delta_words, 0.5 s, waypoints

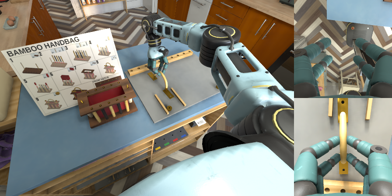R 64 467 509, 20 93 -32, -85 0 -53, 7, tips 18 -11 130, 19 12 131, -19 12 130, -19 -11 130. L -388 190 32, 0 100 0, 86 0 51, 40, tips 19 28 131, 19 -28 131, -19 -28 131, -19 28 131. Base. Head -31 54. Camera 560, 0 81 59, 100 0 0

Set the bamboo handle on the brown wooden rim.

R left 17 up 81 near 12 ccw 10 close 7t500511495i500482492m500483492r500517492 L right 0 tipaway 0 open 1t500499500i500501500m500501500r500499500 B500500500
